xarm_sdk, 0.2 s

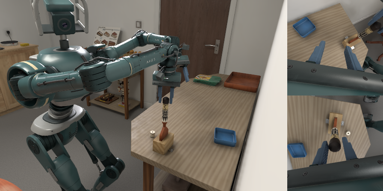R 495 67 251, 0 1 -100, -97 -25 0, 35. L 513 243 289, 44 -47 -77, -73 -68 0, 49. Base. Camera 738 -662 608, -39 83 -40, 90 43 1
right.set_servo_cartesian([495.1, 67.2, 250.6, 179.9, 0.5, -75.5])
right.set_gripper_position(268)
left.set_servo_cartesian([513.0, 242.9, 289.0, 179.9, -39.7, -46.9])
left.set_gripper_position(375)
base.move(0.0, 0.0, 0.0)

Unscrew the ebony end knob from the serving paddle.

right.set_servo_cartesian([495.1, 67.1, 251.6, 179.4, 0.5, -102.0])
left.set_servo_cartesian([512.9, 242.7, 288.9, 179.9, -39.7, -46.9])
